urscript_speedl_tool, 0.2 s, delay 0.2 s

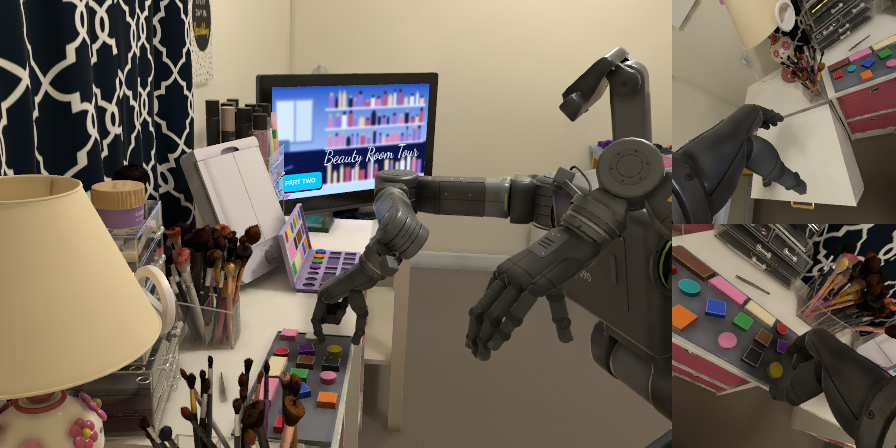R 18 526 1105, 0 100 0, -99 0 11, 29, tips 15 16 124, 15 77 125, 6 44 74, -10 40 66, -22 39 60. L 226 341 724, 0 100 0, 97 0 24, 96, tips 15 12 123, 21 -106 124, 4 -106 125, -13 -107 122, -28 -104 102. Camera 568, 1 28 96, 100 -3 0

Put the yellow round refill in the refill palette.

speedl(in_tool([0.000, 0.001, 0.047, 0.00, 0.00, 0.00]), a=5) # right
rq_move(177) # right
set_thumb([0.000, 0.000, 0.000]) # right
set_index([0.000, 0.000, 0.000]) # right
set_middle([0.000, 0.000, 0.000]) # right
set_ring([0.000, 0.000, 0.000]) # right
set_little([0.000, 0.000, 0.000]) # right
speedl(in_tool([0.000, 0.000, 0.000, 0.00, 0.00, 0.00]), a=5) # left
rq_move(0) # left
set_thumb([0.000, 0.000, 0.000]) # left
set_index([0.000, 0.000, 0.000]) # left
set_middle([0.000, 0.000, 0.000]) # left
set_ring([0.000, 0.000, 0.000]) # left
set_little([0.000, 0.000, 0.000]) # left
